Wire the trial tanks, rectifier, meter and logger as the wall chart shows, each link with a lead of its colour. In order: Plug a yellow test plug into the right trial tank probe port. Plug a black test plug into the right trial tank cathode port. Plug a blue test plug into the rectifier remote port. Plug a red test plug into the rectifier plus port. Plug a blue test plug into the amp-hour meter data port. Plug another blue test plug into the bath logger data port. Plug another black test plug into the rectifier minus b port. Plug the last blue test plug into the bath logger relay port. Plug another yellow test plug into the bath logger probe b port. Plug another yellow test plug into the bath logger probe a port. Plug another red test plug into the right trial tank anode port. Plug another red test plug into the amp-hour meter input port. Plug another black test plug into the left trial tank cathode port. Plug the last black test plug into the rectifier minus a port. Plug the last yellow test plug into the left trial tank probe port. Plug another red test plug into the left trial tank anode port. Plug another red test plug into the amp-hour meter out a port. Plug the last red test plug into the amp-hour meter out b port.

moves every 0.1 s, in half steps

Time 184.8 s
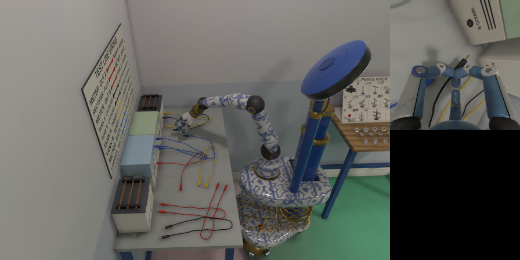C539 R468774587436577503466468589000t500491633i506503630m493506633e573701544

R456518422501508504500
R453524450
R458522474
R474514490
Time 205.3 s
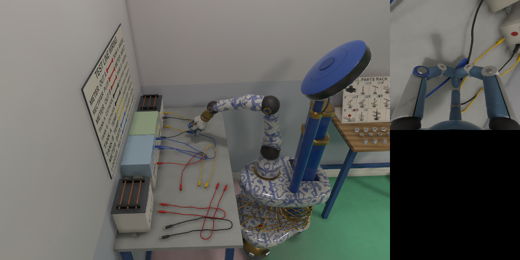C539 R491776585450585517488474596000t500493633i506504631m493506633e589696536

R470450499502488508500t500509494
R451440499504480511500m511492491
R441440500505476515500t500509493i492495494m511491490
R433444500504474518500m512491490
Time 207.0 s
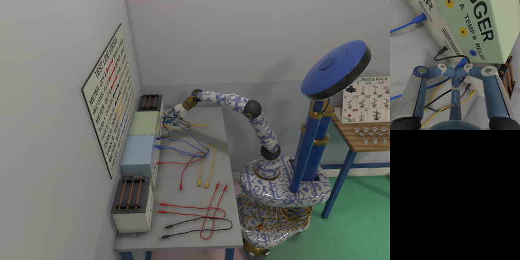C539 R458753584429571500464464586000t500493633i506504631m493506634e568703538

R485494500500492515500e500500506
R487496500501494510500
R491498505
R492502502
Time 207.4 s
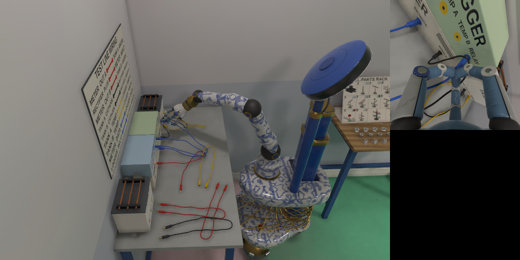C539 R455752585424565497464461585000t500493633i506504631m493506634e568703539

R494504502
R494504502
hold
R497498499
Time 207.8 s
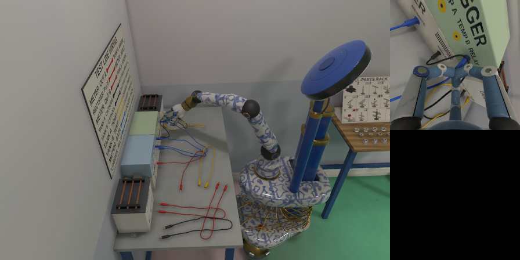C539 R453753585424565497464461585000t500493633i506504631m493506634e566703539

hold
hold
hold
hold
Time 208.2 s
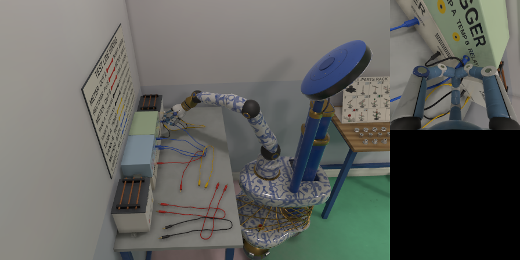C539 R453753585424565497464461585000t500493633i506504631m493506634e566703539

hold
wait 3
R498500501
R496500499
R494500500
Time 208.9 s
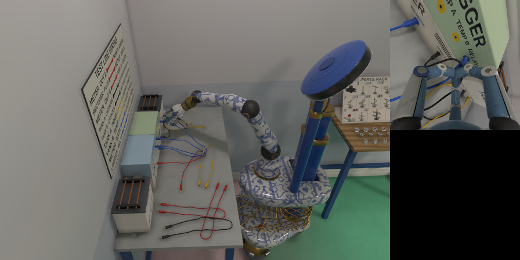C539 R453753585424565497464461585000t500493633i506504631m493506634e566704539

R489500499
R487500500
R483500499
R480502498
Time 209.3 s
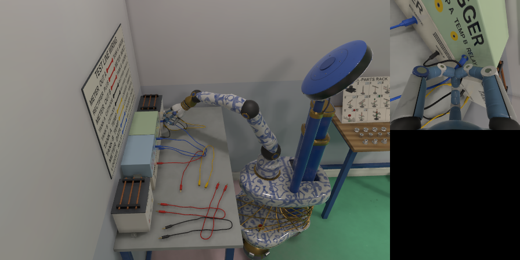C539 R453753586424565497464461585000t500492633i506504631m493506634e565704539

R477502495
R475502493
R472502492
R470502491
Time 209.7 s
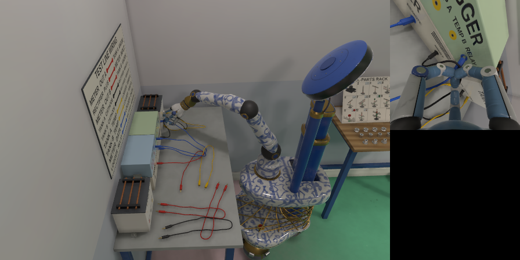C539 R452753587424565497464461585001t500491633i505503630m491505633e563705539

R496504499500500500500
hold
hold
hold
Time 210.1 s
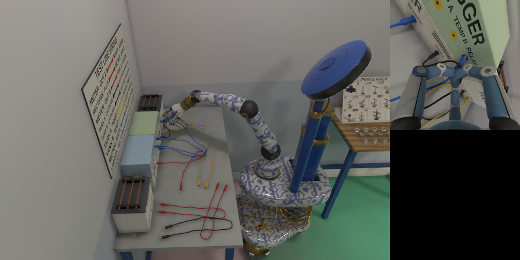C539 R452753586424565497464461585000t500492633i505504630m491505633e564704539

hold
hold
R499500496
R505502494498498501500
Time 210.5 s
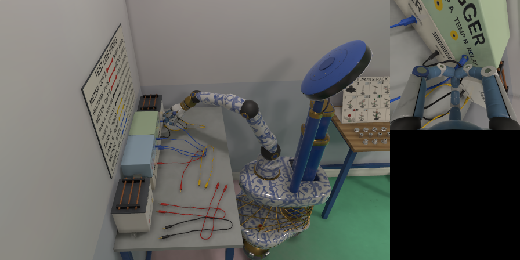C539 R452753586424565497463462585000t500492633i505504631m492506633e564704539

R510502497
R515500501
R519498500
R517500501
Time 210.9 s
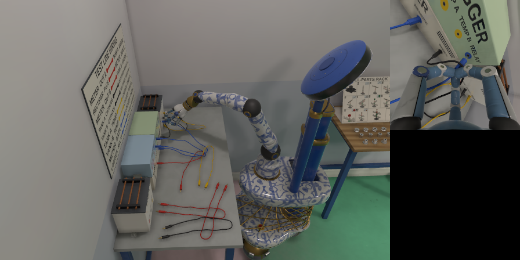C539 R455753586424565496463462585000t500493634i505504631m492506634e568703540

R511500501
hold
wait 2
R500500500
hold
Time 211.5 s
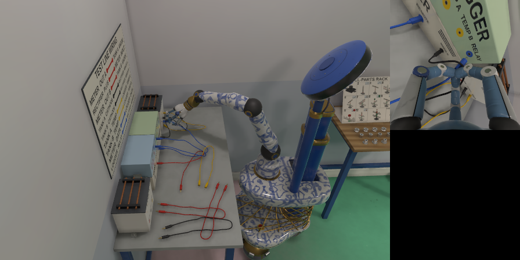C539 R457753586424565496463462585000t500493634i505504631m492506634e569702540

hold
hold
hold
R501498502
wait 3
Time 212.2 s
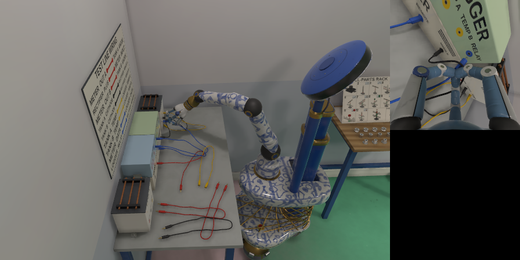C539 R457753586424565496463462585000t500493634i505504631m492506634e569702540

R494496496500508494500
R488492489500516485500
R486492488500516487500
R487494494501512491500
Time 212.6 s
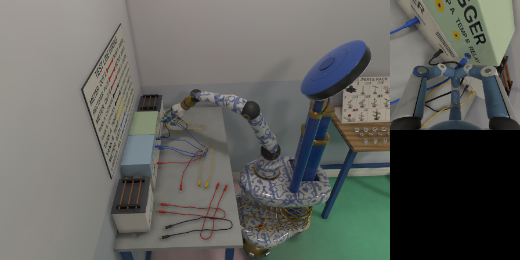C539 R455752585430571503469465588000t500493634i505504631m492506634e566704537

R491500499t500511492i491494492m514491488
R492504502t500509493i493495494m512492490
R496506506
R495506504
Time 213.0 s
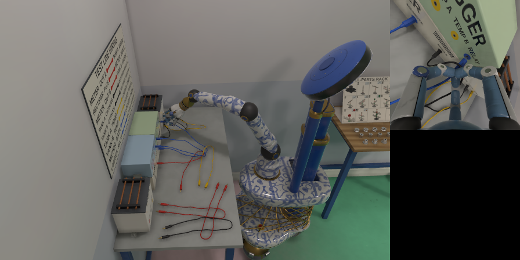C539 R453753585431572504469465589000t500493634i506504631m493506634e563705536

R494502502
R496498499
Rt500510493i492495493
R497498499t500511492i491494492m514491488
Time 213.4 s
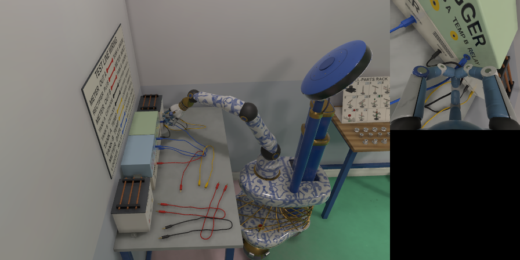C539 R453753585431572504469465589000t500493634i506504631m492506634e563705536

Rt500512491i489493491m515490487
Ri489493490m516489486
hold
R494498500
R489498499
